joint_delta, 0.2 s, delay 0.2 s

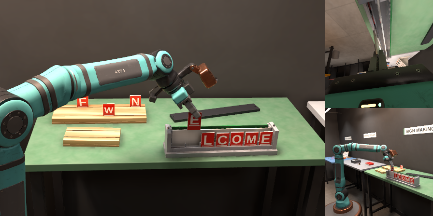R joints 60 -2 98 -30 58 54, 320 -636 163, -15 -60 -78, 97 -23 0, 3. Base. Camera -909 -57 826, 85 -31 -43, -33 -94 3

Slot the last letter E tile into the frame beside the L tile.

R507505503525498482497 B500500500
